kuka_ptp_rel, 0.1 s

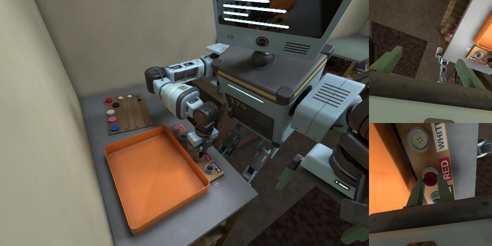R joints 118 14 -91 112 -93 90 17, 392 2 63, 0 0 -100, -99 16 0, 27. L joints 0 125 48 100 -59 96 -146, 460 363 299, 0 1 -100, 0 -100 -1, 110. Torso joints 358. Base. Camera 748 319 628, -48 -59 -65, -78 62 3

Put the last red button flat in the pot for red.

R: GRIP(41.5)
